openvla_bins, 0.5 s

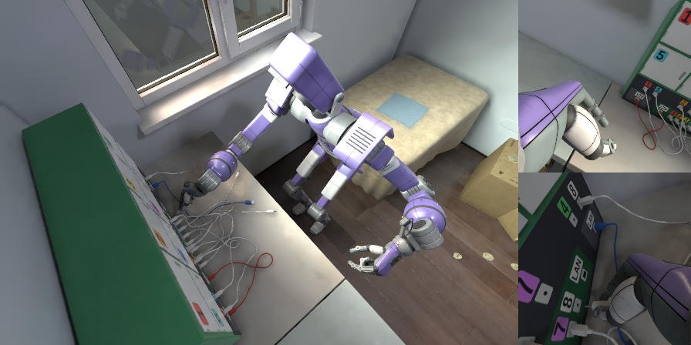R -335 160 1066, -41 89 19, -50 -39 78, 1, tips 16 35 124, 16 59 125, 6 44 65, -10 42 58. L 305 276 801, -75 9 66, 33 -81 49, 12, tips 15 -27 124, 15 -66 126, 7 -43 74, -10 -40 66. Base. Camera 1006, -7 -54 -84

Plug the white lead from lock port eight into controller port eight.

124 132 129 128 130 133 0 128 128 128 128 128 128 128 128 128 128 128 128 128 128 128 128 128 128 34 128 128 128 128 128 128 128 128 128 128 128 128 128 128 128
